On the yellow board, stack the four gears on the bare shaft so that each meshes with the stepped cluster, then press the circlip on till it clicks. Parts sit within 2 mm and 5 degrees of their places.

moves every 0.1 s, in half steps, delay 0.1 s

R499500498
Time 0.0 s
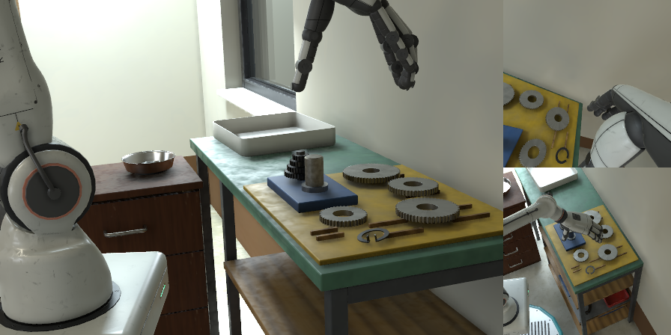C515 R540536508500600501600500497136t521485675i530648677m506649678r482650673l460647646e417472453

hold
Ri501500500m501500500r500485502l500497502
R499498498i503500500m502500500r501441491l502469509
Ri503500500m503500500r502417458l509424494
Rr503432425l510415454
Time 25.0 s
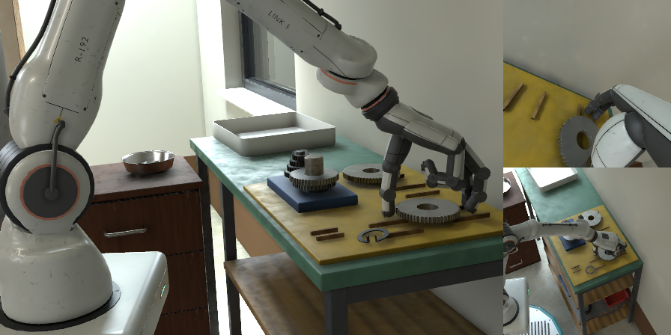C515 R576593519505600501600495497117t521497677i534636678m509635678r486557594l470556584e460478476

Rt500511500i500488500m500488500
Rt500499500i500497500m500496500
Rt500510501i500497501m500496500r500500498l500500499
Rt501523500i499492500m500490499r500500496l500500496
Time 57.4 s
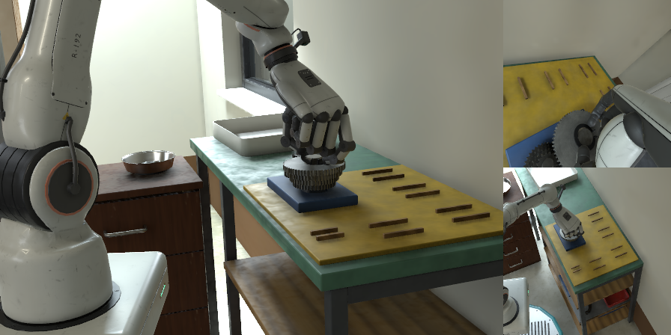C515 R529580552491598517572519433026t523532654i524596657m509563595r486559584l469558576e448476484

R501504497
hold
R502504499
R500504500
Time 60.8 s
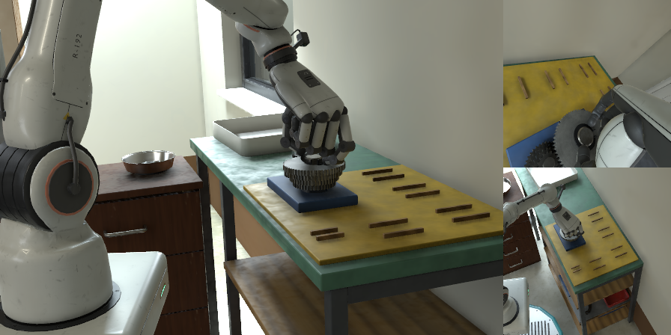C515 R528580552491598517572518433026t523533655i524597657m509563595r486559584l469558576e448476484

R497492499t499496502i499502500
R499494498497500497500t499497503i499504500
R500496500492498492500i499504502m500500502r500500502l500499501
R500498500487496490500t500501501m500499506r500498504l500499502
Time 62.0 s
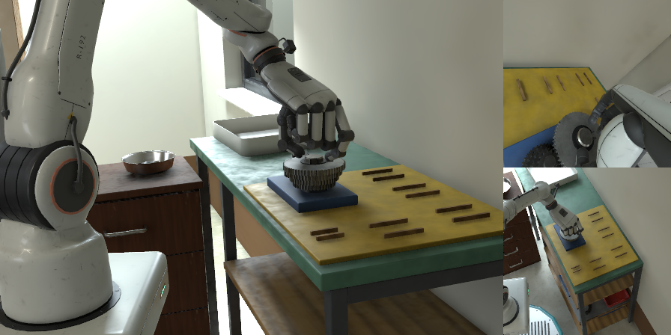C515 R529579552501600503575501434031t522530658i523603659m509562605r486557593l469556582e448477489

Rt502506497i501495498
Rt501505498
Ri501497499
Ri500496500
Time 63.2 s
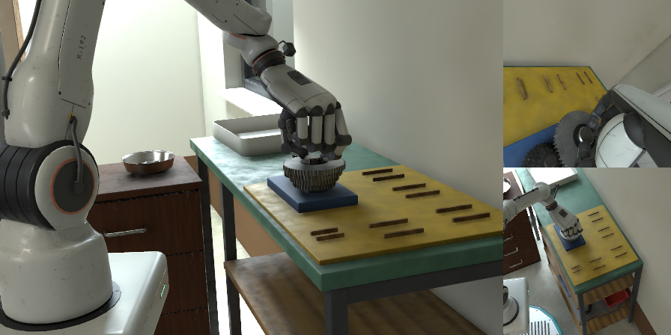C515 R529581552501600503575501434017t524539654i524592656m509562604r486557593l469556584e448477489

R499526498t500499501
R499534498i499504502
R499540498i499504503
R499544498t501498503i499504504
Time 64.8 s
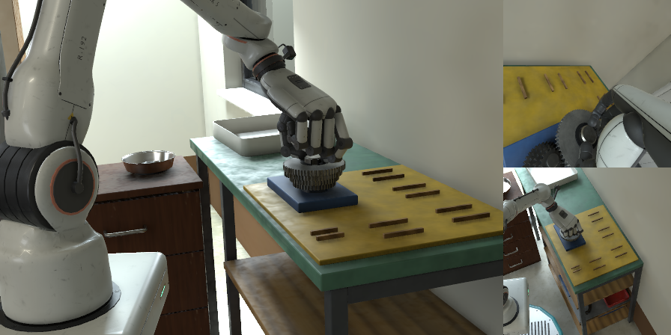C515 R529582553501600503575501434017t522539650i525592651m509561600r486557590l470556580e448478489

R498488496t499496502i499504506
R501486497t499495504i498504504m500500501r500500501l500500501
R499488498t500496505i498505504m500500503r500500502l500500502
R499492498t501497504i499504502m500500504r500500503l500500502
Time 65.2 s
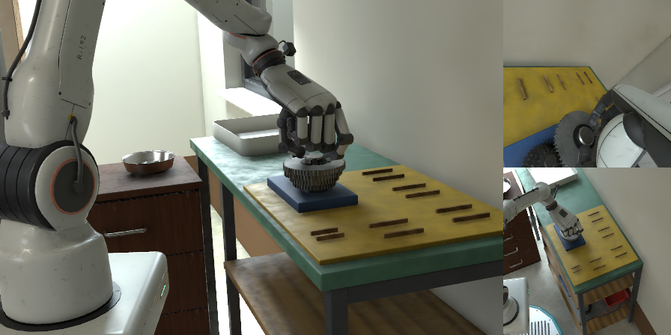C515 R529580552501600503575501434025t521533654i524598656m509561601r486557590l469557581e448477489

Ri499503502m500501503l500500502
Rt501499501r500500502
Rt501499501i500501501l501499501
R499496498t500497505i499503505m500500501l501499501
R499484498t497494513i499509515l501499501
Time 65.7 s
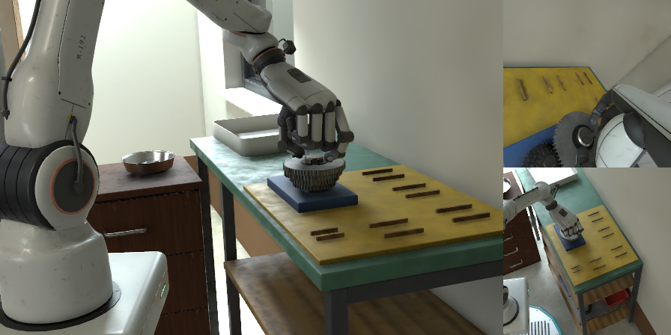C515 R528580552501600503575501434030t523530657i523602659m509562605r486557594l470556584e448477489

R497468499t498490517i499509517
R491454504t503487513i500515512
R487446510t503488506i500512505
R481440517i500508501
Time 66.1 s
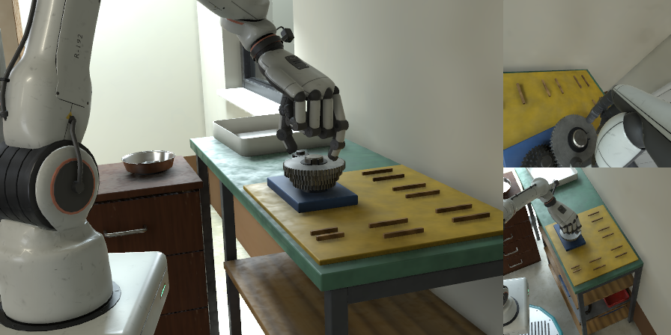C515 R527572553501600503575501434052t523517676i522618678m509562606r486557594l470555584e446476487

R479440518t501495501
R480450515
R485464511t498498500
R493482503
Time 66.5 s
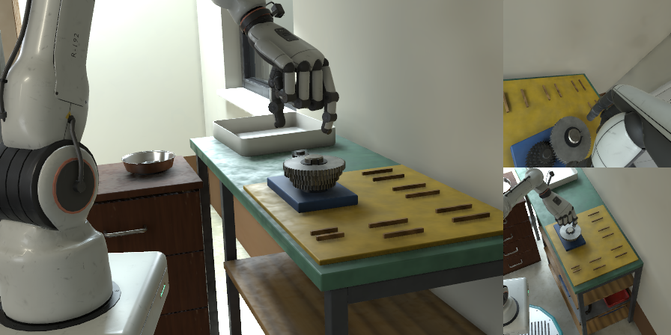C515 R523560557501600503575501434061t524510677i521623678m509562606r486557594l470555584e444476486

hold
hold
hold
hold
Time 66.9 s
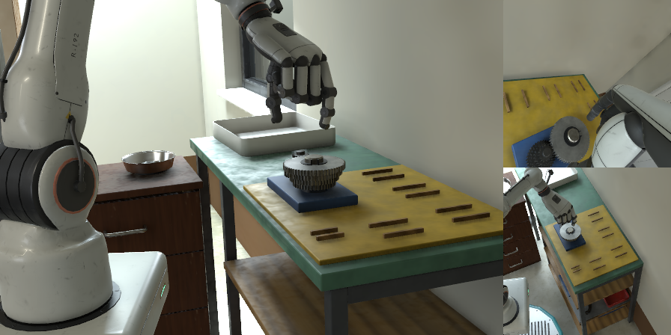C515 R523559557501600503575501434061t522510677i521623678m509562606r486557594l470555584e444475486

hold
hold
hold
hold
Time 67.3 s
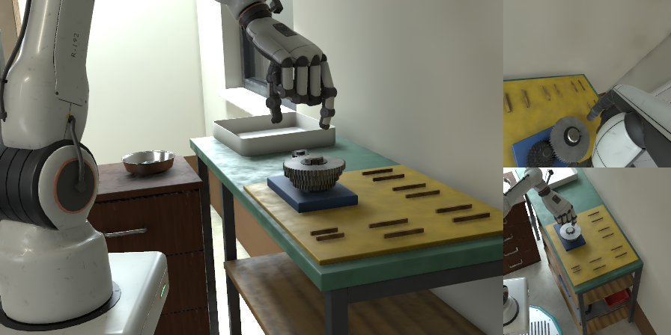C515 R523559557500600503575501434061t522510677i521623678m509562606r486557594l470555584e444475486

done
